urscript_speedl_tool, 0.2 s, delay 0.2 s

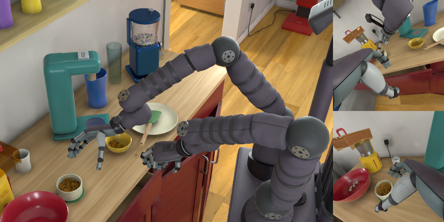R -237 1106 1138, -35 67 -65, -89 -1 46, 100, tips 15 -15 140, 21 99 141, 4 100 141, -12 100 136, -28 102 121. L 29 1088 1100, -10 98 18, 97 13 -20, 70, tips 15 0 139, 24 -84 140, 7 -84 140, -9 -32 70, -22 -32 63. Camera 1246, 2 61 79, 100 -4 0

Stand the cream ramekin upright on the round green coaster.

speedl(in_tool([0.000, 0.000, 0.000, 0.00, 0.00, 0.00]), a=5) # right
rq_move(30) # right
set_thumb([0.000, 0.000, 0.000]) # right
set_index([0.000, 0.000, 0.000]) # right
set_middle([0.000, 0.000, 0.000]) # right
set_ring([0.000, 0.000, 0.000]) # right
set_little([0.000, 0.000, 0.000]) # right
speedl(in_tool([0.000, 0.000, 0.000, 0.00, 0.00, 0.00]), a=5) # left
rq_move(100) # left
set_thumb([0.000, 0.000, 0.000]) # left
set_index([0.000, 0.000, 0.000]) # left
set_middle([0.000, 0.000, 0.000]) # left
set_ring([0.000, 0.000, 0.000]) # left
set_little([0.000, 0.000, 0.000]) # left
